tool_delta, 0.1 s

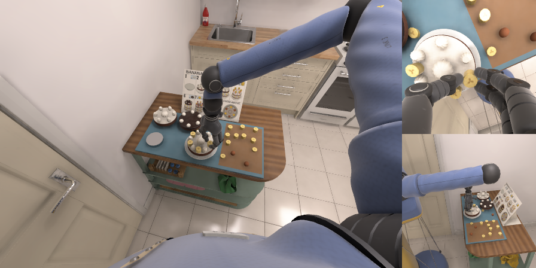R 45 668 484, 0 100 0, 72 0 -69, 19, tips 0 -21 176, 15 19 178, -15 21 178. Base. Head -8 51. Camera 1635, 0 78 62, 100 0 0

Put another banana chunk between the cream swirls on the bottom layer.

R500500503500500500485t500505498i500498499m500494498 B500500500
